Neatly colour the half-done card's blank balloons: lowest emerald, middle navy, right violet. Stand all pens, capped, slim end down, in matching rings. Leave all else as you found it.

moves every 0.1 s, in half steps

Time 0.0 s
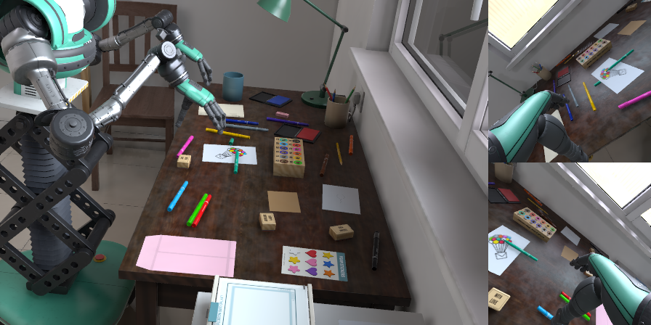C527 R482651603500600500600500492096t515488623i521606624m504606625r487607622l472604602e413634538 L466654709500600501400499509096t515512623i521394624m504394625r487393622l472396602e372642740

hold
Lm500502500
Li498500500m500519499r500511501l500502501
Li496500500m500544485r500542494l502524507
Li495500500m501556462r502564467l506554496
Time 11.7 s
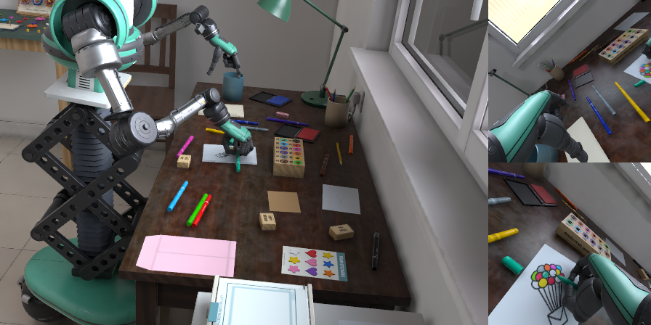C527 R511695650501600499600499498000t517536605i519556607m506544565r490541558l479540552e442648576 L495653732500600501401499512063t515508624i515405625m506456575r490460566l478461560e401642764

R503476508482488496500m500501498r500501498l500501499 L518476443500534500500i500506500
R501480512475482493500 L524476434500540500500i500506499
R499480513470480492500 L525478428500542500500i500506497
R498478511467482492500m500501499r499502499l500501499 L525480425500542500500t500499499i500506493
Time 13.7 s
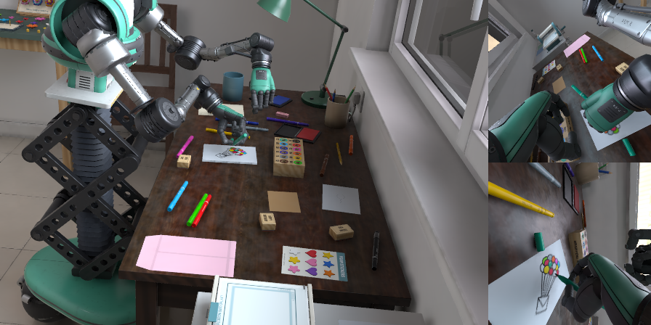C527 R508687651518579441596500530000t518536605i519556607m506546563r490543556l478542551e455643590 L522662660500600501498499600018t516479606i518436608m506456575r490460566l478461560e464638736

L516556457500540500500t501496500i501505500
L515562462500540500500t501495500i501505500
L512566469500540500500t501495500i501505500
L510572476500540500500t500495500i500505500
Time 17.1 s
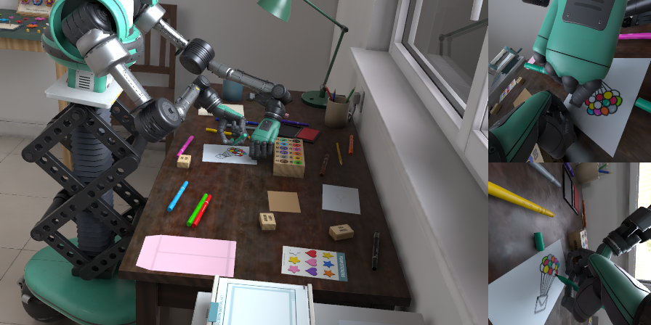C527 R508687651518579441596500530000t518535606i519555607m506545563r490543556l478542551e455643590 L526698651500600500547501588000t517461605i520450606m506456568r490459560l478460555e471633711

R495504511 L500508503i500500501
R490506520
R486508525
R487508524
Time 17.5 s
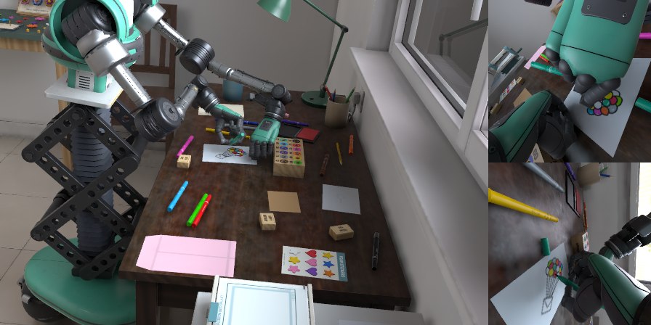C527 R506688655518579441596500529000t518535606i519555607m506545563r490543556l478542551e455644592 L526698651500600499547501588000t517461605i520450606m506456568r490459560l478460555e472633711

R489510523
R488510521
R492506513
hold
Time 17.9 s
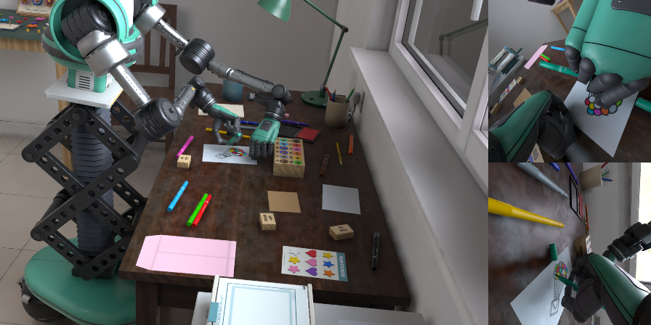C527 R504690658518579441596500530000t518535606i519555607m506545563r490543556l478542551e454645596 L526698651500600499547501588000t517461605i520450606m506456568r490459560l478460555e472633711

hold
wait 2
R505504497
R510506493
R508506494
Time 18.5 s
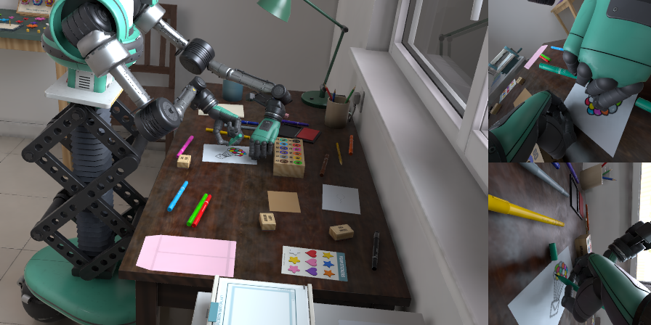C527 R505690658518579441596500530000t518535606i519555607m506545563r490543556l478542551e454645595 L526698651500600500547501588000t517461605i520450606m506456568r490459560l478460555e472633711

R503502498
hold
Lt500499500
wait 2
R503502498 Li500499501
hold
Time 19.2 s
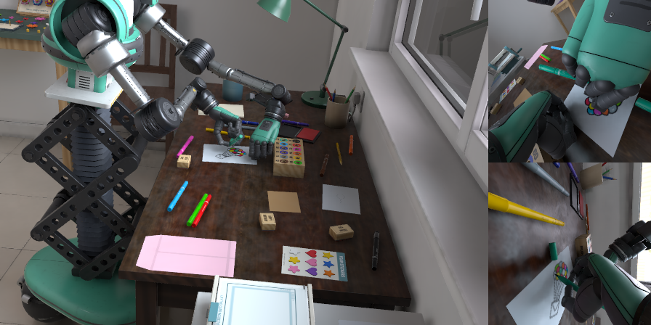C527 R506691657518579441596500530000t518535606i519555607m506545563r490543556l478542551e454645595 L526698651500600500547501588000t517461606i520450606m506456568r490459560l478460555e472633711

R503502498
Li500500501
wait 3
R502500499 L498510504
R503502498
R503502498 L498508504
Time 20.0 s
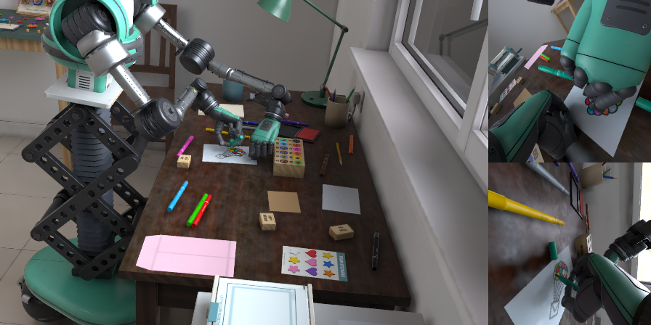C527 R506691657518579441596500530000t518535606i519555607m506545563r490543556l478542551e454645595 L526698651500600499547501588000t517461606i520449606m506456568r490459560l478460555e472633711

Lt502489493i502509495
Lt504479486i504517488m500500499
L500510503t505474481i506522482m500500497r500499498l500499498
Li506522482r500499497
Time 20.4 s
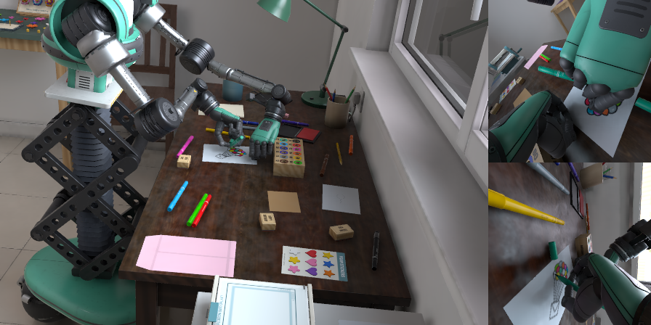C527 R506691657518579441596500530000t518535606i519555607m506545563r490543556l478542551e454645595 L526698651500600499547501588000t517460605i520450606m506456567r490459560l478460554e472633711

L500510503m500500497l501499498
L500508503t505475481i506523481m500499498r500499498l500499498
Lm500499498r500499498
hold
Lt504477482i505520482m500499498r499499498l500500498
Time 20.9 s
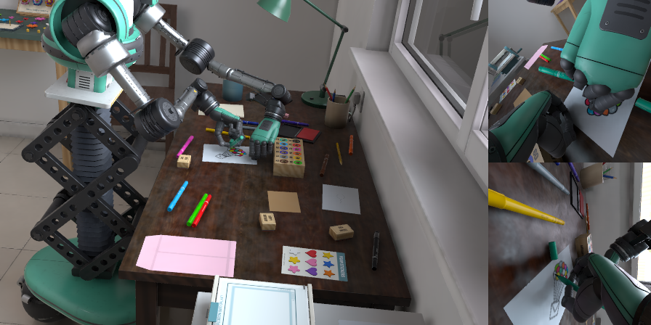C527 R506691657518579441596500530000t518535606i519555607m506545563r490543556l478542551e454645595 L526698651500600499547501588000t517459605i520450607m506455564r490457557l478458552e471633711

R503500498 Lt503481486i504517486m500499497r499499498l500499498
R503502498 Lt503485489i504513490r500499498
R503502498 Lt502490493i503509494m500499497r500499498l500499498
Lt501495496i502505497r500499498
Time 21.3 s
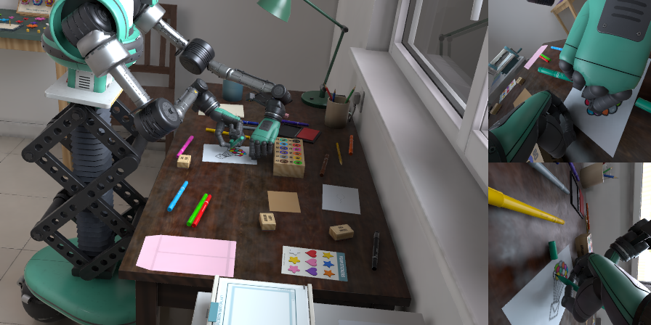C527 R507692656518579441596500530000t518535606i519555607m506545563r490543556l478542551e454645594 L526698651500600500547501588000t517460605i520450606m506454560r490456554l477457549e471633711

Lt501500499i501500500m500499498r500499498l500499498
Lt500501500i500498501m500501502r500500501l501501501
Lt500502500m500502504r500501503l501502503
L500508503m500502506r500502505l501503505
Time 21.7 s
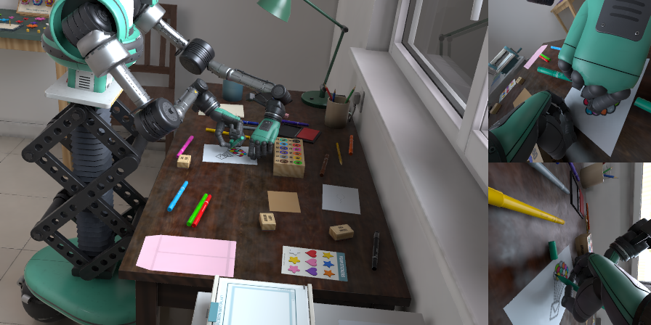C527 R507692656518579441596500530000t518535606i519555607m506545563r490543556l478542551e454645594 L526698651500600500547500588000t517462605i520450605m506455562r490457555l478458550e471633711

Lm500501505r500502505l501502504
Lt501495498i501502500m500501505r500501504l501501503
Lt502484491i502511493l501500502
R502502499 Lt504475483i504519485m500500501r500499500l501500500
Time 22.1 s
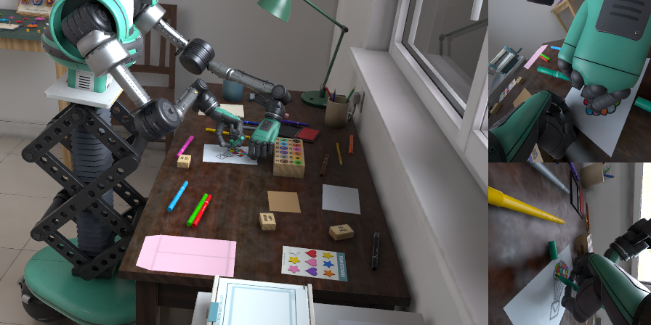C527 R507692656518579441596500530000t518535606i519555607m506545563r490543556l478542551e454645594 L526698651500600500547501588000t517460604i520450605m506456568r490458560l479460554e471633711

R503502498 L498508501t504475482i504520483m500499498r500499498l500499499
Lt505476482i505521483m500500497l500499498
Lt505476482m500500497r500499497
Li505522482m500500497l500499498
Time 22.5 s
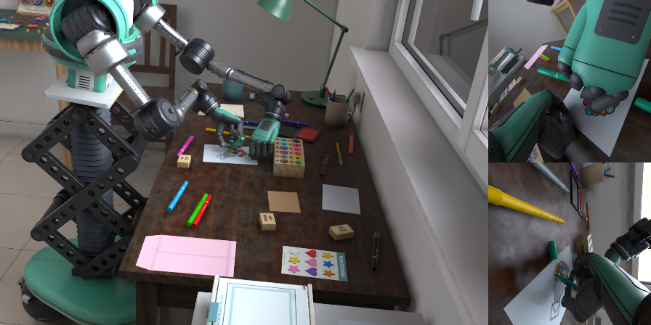C527 R507692656518579441596500530000t518535606i519555607m506545563r490543556l478542551e454645594 L526698651500600499547501588000t517459605i520450606m506456564r490457557l478459552e471633711

Li505521482m500499498r499499498
R502502499 Lt504480485i504518486m500499497r499499498l500499498
L500508503t503484489i503514489r499499498l500499498
Lt503488492i503510493m500499497r500499498
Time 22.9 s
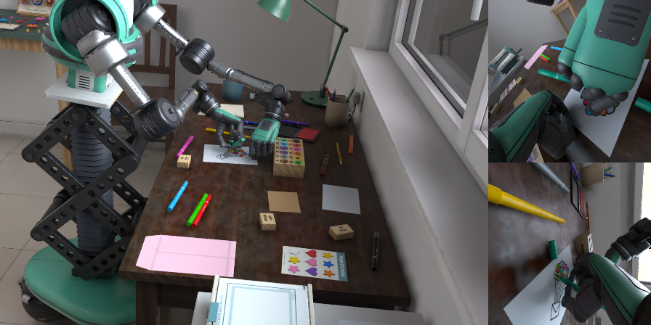C527 R507692656518579441596500530000t518535606i519555607m506545563r490543556l478542551e454645594 L526698651500600499547501588000t517459605i520450606m506455562r489456555l478457550e472633711

Lt502493495i502506496r500499498l500499498
Lt501498498i501501499m500499498r500499498
L500508500t501502500i501498501m500499500l500500499
Lm500501503r500501502l501502503
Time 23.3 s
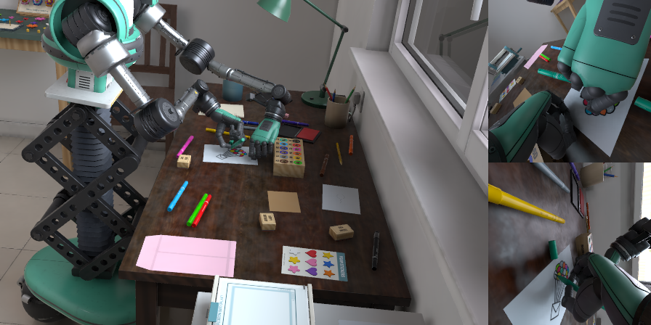C527 R507692656518579441596500530000t518535606i519555607m506545563r490543556l478542551e454645594 L526698651500600500547500588000t517461604i520450605m506454560r490456554l477457548e472633711

L498508501t500501501i500498502m500502505r500502504l501502504
Lm500502506r500502505l501502505
Lt500497499i500500501m500501505r500501504l501501504
R502500499 Lt502486492i502510494
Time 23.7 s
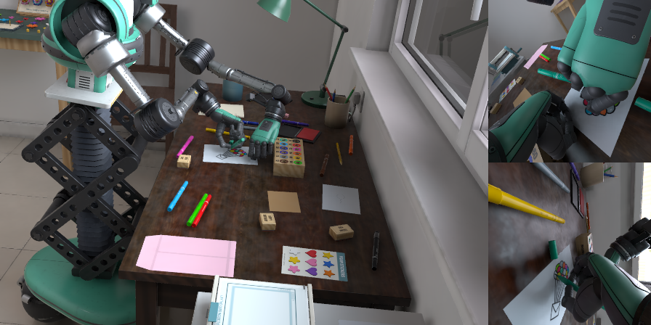C527 R507692656518579441596500530000t518535606i519555607m506545563r490543556l478542551e454645594 L526698651500600500547501588000t517461605i520450605m506456566r490458559l478459554e472633711

R504500495 Lt504477484i504518486m500500501l501500500
R503500490t502519490i505480483 Lt505475481i505520483m500500498r500500498l500500499
R504496492 L500510500t505475482i506521483m500500497r500499497l500499498
R502494496 Ll500499498
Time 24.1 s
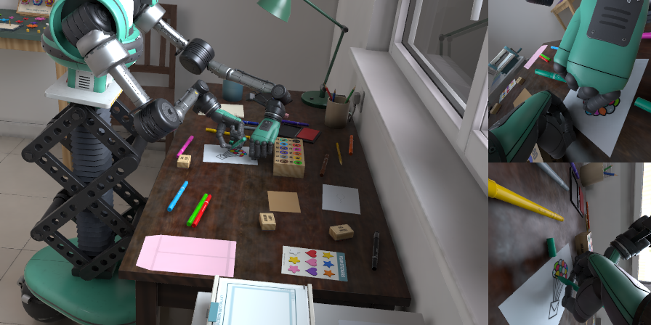C527 R508692655518579441596500530000t517535606i519555607m506545563r490543556l478542551e454645593 L526698651500600499547501588000t517460604i520450605m507456565r490458558l478459553e471633711

Lm500499498r500499498
R500498500 L500508503i506522482l500500499
Lt505475481m500499499l500500499
Lt504478484i505520484m500499498r500499498l500499498
Lt504482487i504516487m500499497
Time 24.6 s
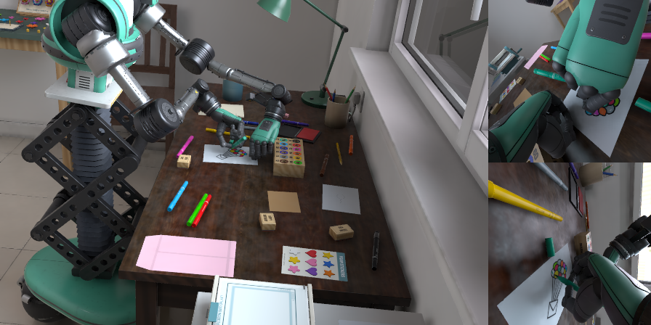C527 R507691654518579441596500530000t517535606i519555607m506545563r490543556l478542551e454645593 L526698651500600499547501588000t517459605i520450606m507454562r490457555l478458550e472633711

R503498498 Lt503486491i503513491r500499498l500499498
R507496493 Lt502491494i502508495m500499498r499499498l500499498
R507496493 Lt501496497i501504498m500499498r499499498
Lt501501500i501499501m500499498l500499499
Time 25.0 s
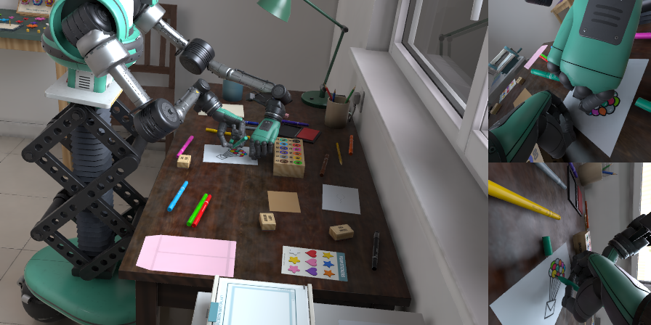C527 R508691653518579441596500530000t517535606i519555607m506545563r490543556l478542551e454645592 L526698651500600500547500588000t517460605i520450606m507453560r490456554l477457548e472633711

Lt500501500m500501502r500500501l501501502
Lt500501500i500498501m500502505r500501504l501502504
Lm500502506r500502505l501503505
L498508501m500502505r500502504l501502504
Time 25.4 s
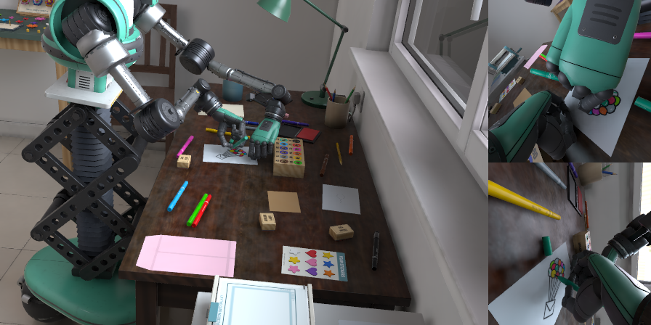C527 R508691654518579441596500530000t517535606i519555607m506545563r490543556l478542551e454645592 L526698651500600500547500588000t517462605i520449605m507455564r490458558l478459552e472633711

L498508501t501496498i500502500m500501504r500501503l501501503
R499500508 Lt503485492i502511494
R497502520 Lt504476484i504519486m500499500r500499500l501500500
R495506521 Lt505475482i505521483m500499498r500499498l500499498
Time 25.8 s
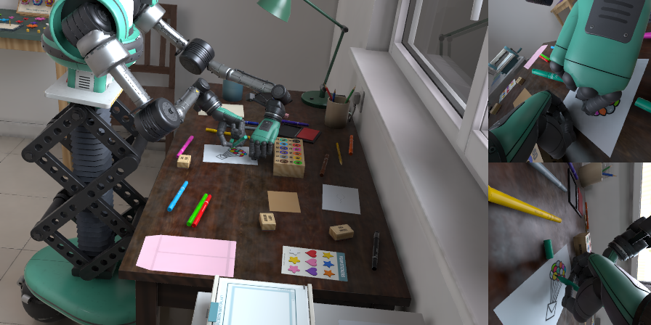C527 R508691656518579441596500530000t517535606i519555607m506545563r490543556l478542551e454645594 L526698651500600500547501588000t517460604i520450605m507456567r490458560l479460554e471633711

R498508511 L500510503t505475482m500500497
Lm500500497r500499497l500499498
R502504499
L500510503t505475481i505522481
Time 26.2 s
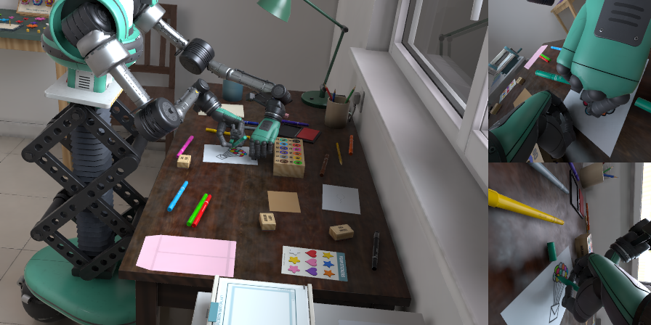C527 R508692656518579441596500530000t517535606i519555607m506545563r490543556l478542551e454645595 L526698651500600499547501588000t517459605i520450606m507456564r490457557l478459552e472633711

L500508503t505477483i505521483m500499498r500499498l500499498
Lt504481487i504517487m500499497r500499498
Lt503485490i503514490r500499498
R500500497 Lt502490493i502510494m500499497r500499498l500499498
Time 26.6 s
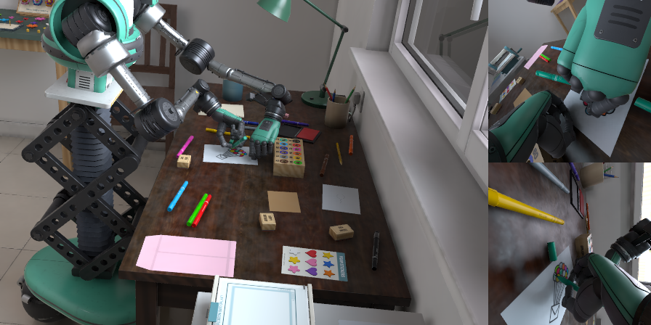C527 R508692656518579441596500530000t517535606i519555607m506545563r490543556l478542551e454645595 L526698651500600500547501588000t517459605i520450606m507455561r490456555l478458550e471633711

R503500493 Lt502495496i502505497r499499498
R503502490 Lt501499499i501501500m500499498
R503500490 L498508501t500502500i499498501m500500501r499500500l500500501
R501498492 Li498497502m500501504r500501503l501502503
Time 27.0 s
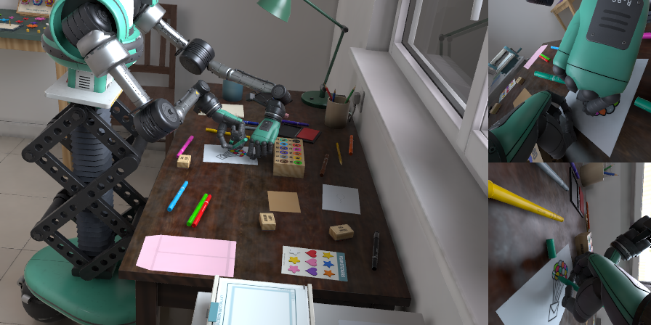C527 R508692655518579441596500530000t517535606i519555607m506545563r490543556l478542551e454645593 L526698651500600500547500588000t517461605i521450605m507454559r489456554l477457549e471633711

R501492494 L500508500m500502506r500502504l501502504
R500492503 L500508500m500502506r500502504l501502504
R495494511 Lt502489494i502507496m500501505r500501504l501501503
R495502513 Lt503479487i503516489m500500502r500500502
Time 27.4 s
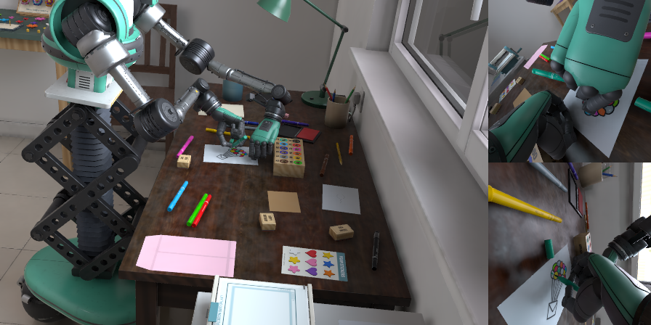C527 R508691656518579441596500530000t517535606i519555607m506545563r490543556l478542551e454645593 L526698651500600500547501588000t517461604i520450605m507456567r490458559l478459553e471633711

R497508507 Lt505474481i505520483m500500499r500500499l501500500
R500510500 Lt505475482i506521483m500499498r500499497l500499498
R503506493 Lm500500497
R503502490 Li506522482m500499498r500499498
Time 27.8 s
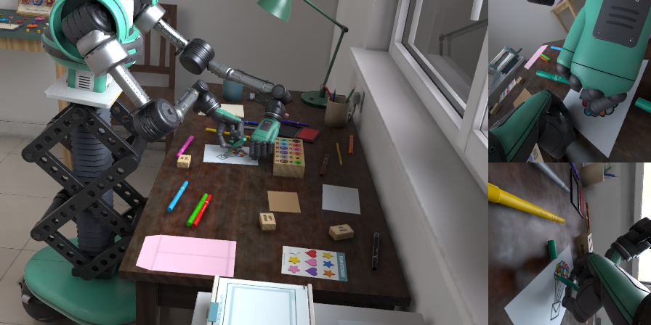C527 R507692655518579441596500530000t517535606i519555607m506545563r490543556l478542551e454646594 L526698651500600499547501588000t517459605i520450606m507455564r490457557l478459552e471633711

R505500489t504519490 Lt505475481l500500499
R503496490
R502492496 Lm500500499r500500499
R502490496 Lt504479484i505519485m500499497r500499498l500499498
